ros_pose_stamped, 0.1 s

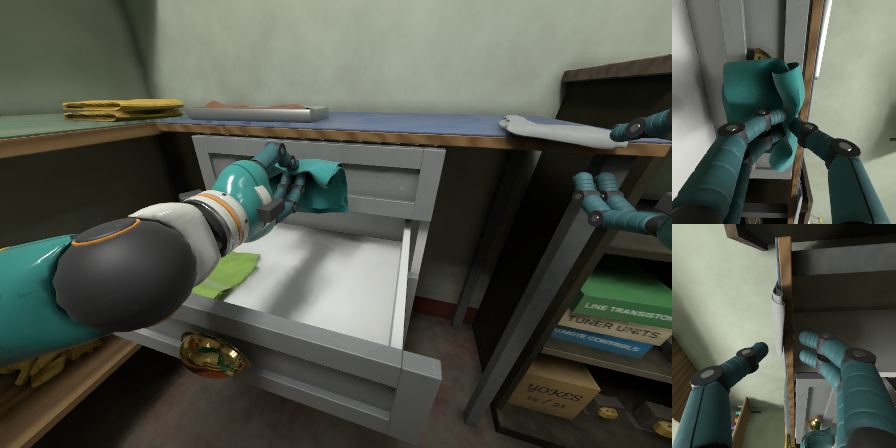R 509 -181 812, 98 17 7, 7 1 -100, 34, tips 0 -26 145, 12 25 146, -12 25 146. L 489 193 768, 100 0 0, 0 -1 100, 0, tips 0 13 146, 12 -5 146, -12 -4 148. Base. Head 17 29. Camera 175 27 874, 84 26 -48, 29 -96 0
right_pose: {position: {x: 0.5092, y: -0.1808, z: 0.8121}, orientation: {x: -0.524, y: 0.438, z: -0.470, w: 0.559}}
right_gripper: {position: 0.0340}
right_thumb: {thumb_x: 0.0000, thumb_y: -0.0261, thumb_z: 0.1452}
right_index: {index_x: 0.0115, index_y: 0.0248, index_z: 0.1464}
right_middle: {middle_x: -0.0115, middle_y: 0.0253, middle_z: 0.1464}
left_pose: {position: {x: 0.4895, y: 0.1928, z: 0.7679}, orientation: {x: 0.502, y: 0.498, z: 0.501, w: 0.499}}
left_gripper: {position: 0.0002}
left_thumb: {thumb_x: 0.0000, thumb_y: 0.0129, thumb_z: 0.1461}
left_index: {index_x: 0.0115, index_y: -0.0045, index_z: 0.1464}
left_middle: {middle_x: -0.0115, middle_y: -0.0043, middle_z: 0.1480}
base: {forward: 0.0000, left: 0.0000, turn_left: 0.000}
head: {pan: 0.299, tilt: 0.499}

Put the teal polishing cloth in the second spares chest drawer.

right_gripper: {position: 0.0342}
right_thumb: {thumb_x: 0.0000, thumb_y: -0.0262, thumb_z: 0.1452}
right_index: {index_x: 0.0115, index_y: 0.0249, index_z: 0.1464}
right_middle: {middle_x: -0.0115, middle_y: 0.0254, middle_z: 0.1463}
left_pose: {position: {x: 0.4901, y: 0.1940, z: 0.7638}, orientation: {x: 0.503, y: 0.500, z: 0.499, w: 0.498}}
left_gripper: {position: 0.0000}
left_thumb: {thumb_x: 0.0000, thumb_y: -0.0041, thumb_z: 0.1385}
left_index: {index_x: 0.0115, index_y: 0.0070, index_z: 0.1408}
left_middle: {middle_x: -0.0115, middle_y: 0.0109, middle_z: 0.1408}
base: {forward: 0.0000, left: -0.0001, turn_left: 0.000}
